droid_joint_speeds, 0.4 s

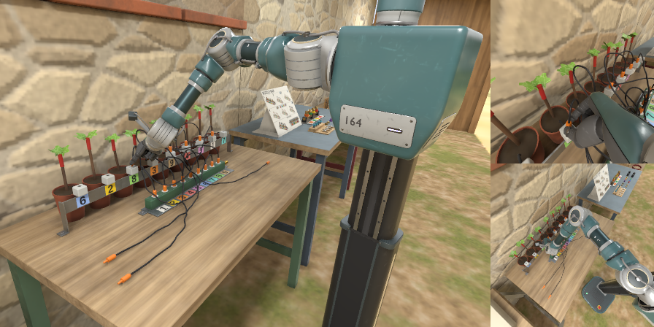R joints 70 104 -122 91 -155 55 5, 204 -749 153, 44 -45 -77, -71 -70 1, 0, tips 16 37 124, 16 58 126, 6 45 63, -10 43 56, -22 41 51. Torso joints 831. Base. Camera 653 213 558, -68 -63 -37, -70 72 6

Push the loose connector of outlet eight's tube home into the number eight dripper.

[0.00, 0.03, 0.04, 0.03, 0.01, 0.02, -0.04, 1.00, -0.001, -0.010, 0.008, -0.003, 0.009, 0.009, 0.000, 0.000, 0.000, 0.000, 0.000, 0.000, 0.000, 0.000, 0.000, 0.001, 0.000, 0.000, 0.000]
